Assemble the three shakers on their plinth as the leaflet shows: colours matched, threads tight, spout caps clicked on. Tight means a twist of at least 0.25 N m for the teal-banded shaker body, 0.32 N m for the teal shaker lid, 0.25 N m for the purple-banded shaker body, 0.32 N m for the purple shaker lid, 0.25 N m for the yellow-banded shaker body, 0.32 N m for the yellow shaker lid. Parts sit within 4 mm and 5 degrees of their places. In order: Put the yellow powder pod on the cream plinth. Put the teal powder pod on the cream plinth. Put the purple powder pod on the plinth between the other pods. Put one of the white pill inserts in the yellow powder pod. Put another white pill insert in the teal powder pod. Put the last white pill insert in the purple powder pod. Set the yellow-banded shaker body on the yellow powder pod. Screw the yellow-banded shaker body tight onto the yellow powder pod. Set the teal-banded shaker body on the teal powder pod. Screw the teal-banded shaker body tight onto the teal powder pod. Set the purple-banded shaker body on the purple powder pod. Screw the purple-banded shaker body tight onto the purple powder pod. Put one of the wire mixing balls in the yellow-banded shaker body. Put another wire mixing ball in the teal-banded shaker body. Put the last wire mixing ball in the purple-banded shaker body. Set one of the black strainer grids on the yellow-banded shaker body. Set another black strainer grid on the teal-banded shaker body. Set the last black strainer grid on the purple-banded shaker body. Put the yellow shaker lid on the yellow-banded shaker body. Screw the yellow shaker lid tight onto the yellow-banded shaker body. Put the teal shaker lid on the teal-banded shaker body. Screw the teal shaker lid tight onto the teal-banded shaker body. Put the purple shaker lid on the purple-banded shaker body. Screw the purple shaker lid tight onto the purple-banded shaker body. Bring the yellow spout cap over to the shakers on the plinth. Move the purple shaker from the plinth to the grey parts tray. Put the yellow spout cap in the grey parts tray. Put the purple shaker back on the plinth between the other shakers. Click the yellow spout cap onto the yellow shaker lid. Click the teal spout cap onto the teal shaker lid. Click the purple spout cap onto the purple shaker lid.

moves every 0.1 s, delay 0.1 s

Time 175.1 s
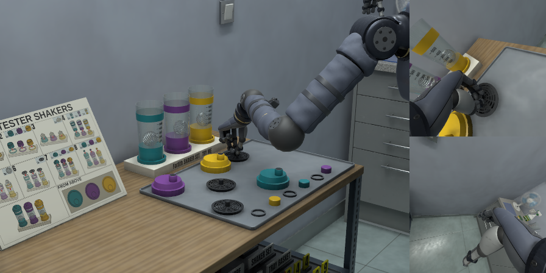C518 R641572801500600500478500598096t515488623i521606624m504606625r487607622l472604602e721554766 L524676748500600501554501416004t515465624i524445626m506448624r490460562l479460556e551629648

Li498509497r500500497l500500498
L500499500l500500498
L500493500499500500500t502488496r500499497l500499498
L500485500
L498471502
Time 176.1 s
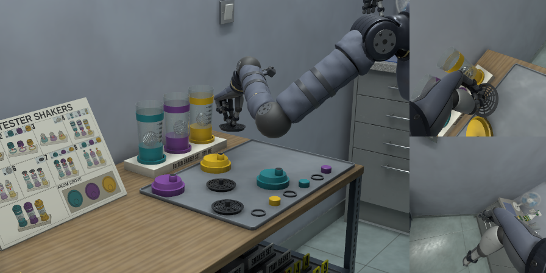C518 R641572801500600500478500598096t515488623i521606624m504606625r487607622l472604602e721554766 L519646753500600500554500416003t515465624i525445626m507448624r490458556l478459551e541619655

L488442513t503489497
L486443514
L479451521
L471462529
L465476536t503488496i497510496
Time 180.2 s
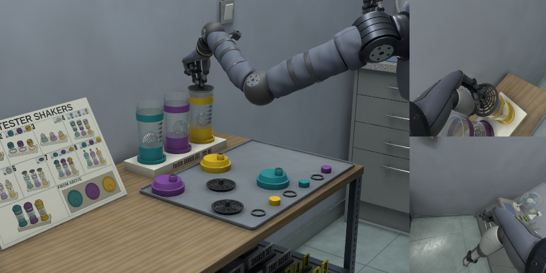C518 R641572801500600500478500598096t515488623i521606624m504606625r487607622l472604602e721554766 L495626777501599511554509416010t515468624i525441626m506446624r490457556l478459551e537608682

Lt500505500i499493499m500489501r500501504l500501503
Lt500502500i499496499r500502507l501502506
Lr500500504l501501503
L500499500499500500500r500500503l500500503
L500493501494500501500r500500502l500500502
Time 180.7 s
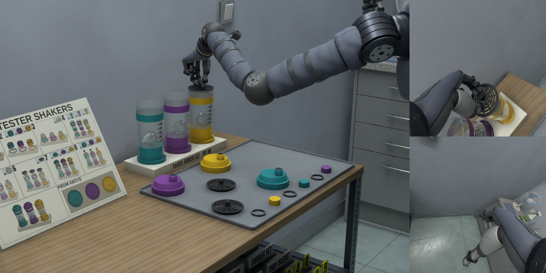C518 R641572801500600500478500598096t515488623i521606624m504606625r487607622l472604602e721554766 L495626777501599511554509416022t515472624i524434625m506435625r490459563l478460556e537608682

L501486500490500501500r500500502
L503480488492498500500r500500502
L505479471497495500500t500502500i500498500m500498500l501500501
L507488454499492500500r500501501
L509500444500491500500i500499500
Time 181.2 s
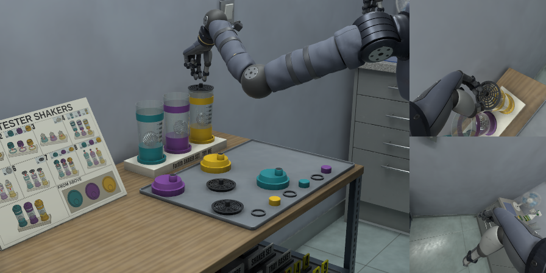C518 R641573801500600500478500598096t515488623i521606624m504606625r487607622l472604602e721554766 L496618769500600500558501419024t515473624i524433625m506434625r490459565l479460559e533604677

L509515445500491500500l500501501e499513444
L509526449500492500500e508520449
L509533452499492499500e515524452
L509535451499492499500e521526455
L509535450499491499500
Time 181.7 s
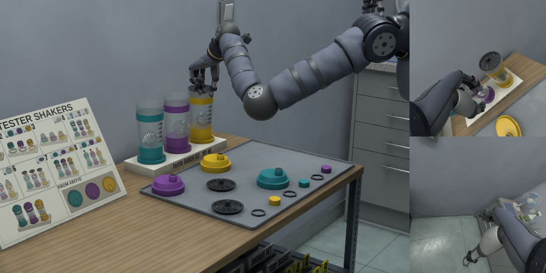C518 R641572801500600500478500598096t515488623i521606624m504606625r487607622l472604602e721554766 L501630740500600501570501429026t515474624i524433625m506433625r490460566l478461560e539615648

L508535449499491500500
L508535449499492500500
L508536449499492500500
L509535450499492500500
L509535450500491500500
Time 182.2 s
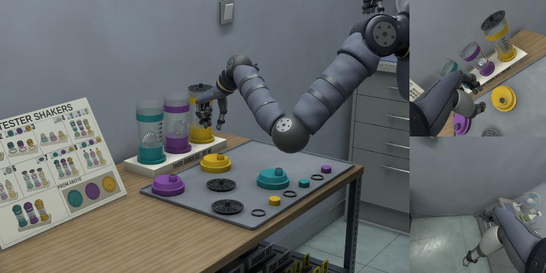C518 R641572801500600500478500598096t515488623i521606624m504606625r487607622l472604602e721554766 L506649713500600500581500441026t515474624i524433625m506433625r490460566l478461560e559628627

L508534451500491500500
L508533453499492500500
L506525464499494500500
L504516476500496500500
L502508488
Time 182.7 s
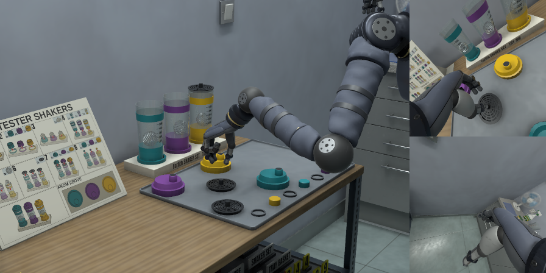C518 R641572800500600500478500598096t515488623i521606624m504606625r487607622l472604602e721554766 L510665690500600500588500453026t515474624i524433625m506433625r490460566l478461560e579632613

hold
L500501500
hold
hold
hold
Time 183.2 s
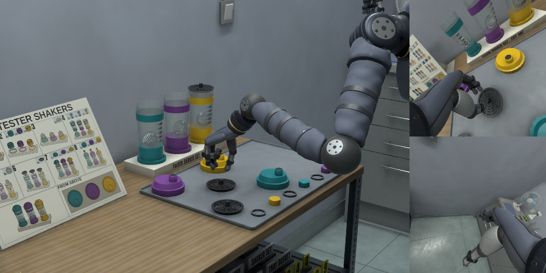C518 R641572801500600500478500598096t515488623i521606624m504606625r487607622l472604602e721554766 L510666688500600500589500453026t515474624i524433625m506433625r490460566l478461560e580632613

L500508500
L500517500
L501519500
L501516500
L500512500
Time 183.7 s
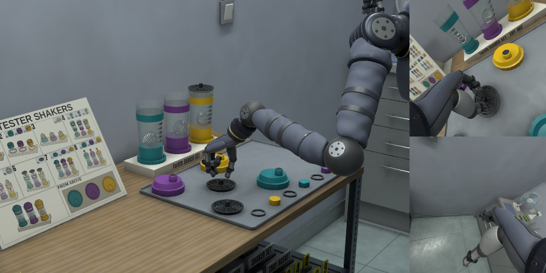C518 R641572801500600500478500598096t515488623i521606624m504606625r487607622l472604602e721554766 L510674688500600500589500454026t515474624i524433625m506433625r490460566l478461560e582633614

L500508500t500497500i500504500m500504500
L500505500t500496500m500505500
L500504500i500505500m500505500
Lt500497500i500505500m500505500
Lt500497500i500505500m500505500
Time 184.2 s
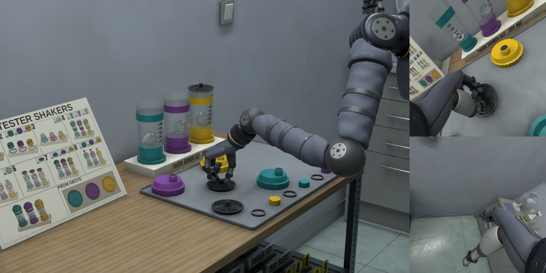C518 R641572801500600500478500598096t515488623i521606624m504606625r487607622l472604602e721554766 L510677688500600500589500453016t515470624i524438625m506439626r490460566l478461560e583634614

Lt500497500i500505500m500505500
Lt500497500i500505500m500506500
Lt500497500i500505500m500506500
Lt500496501i500505500m500506500
Lt500499500i500503500m500502499
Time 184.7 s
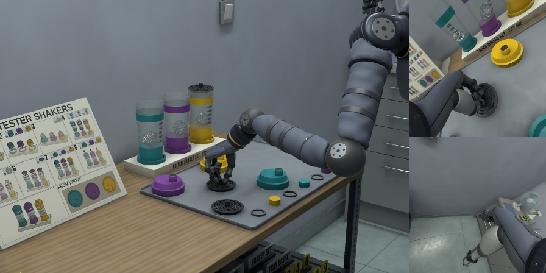C518 R641572801500600500478500598096t515488623i521606624m504606625r487607622l472604602e721554766 L510676688500600500589500453007t515467625i524446626m507446627r490460566l478461560e583634614

Lt501493497i499503498m499504497r500500499l500499499
Lt501486495i498505498m499507496r500500497l501500497
Lt501485495i498505497m499507496l501499497
Lt501489497i499504498m500505497r500500497
Lr500500497l501499497
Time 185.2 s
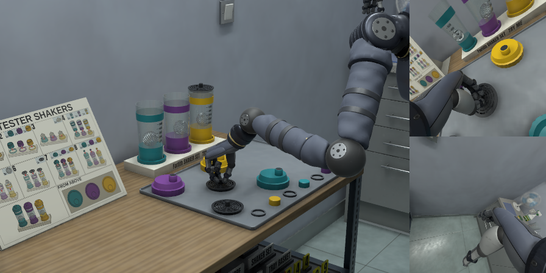C518 R641572801500600500478500598096t515488623i521606624m504606625r487607622l472604602e721554766 L510677688500600500589500453004t516465624i524446625m506446625r490460562l479460557e583634614

Lt500490497
Lr500500497l500500498
Lr500499497l500500498
L500499500
L500493500499500499500r500499498l500499498
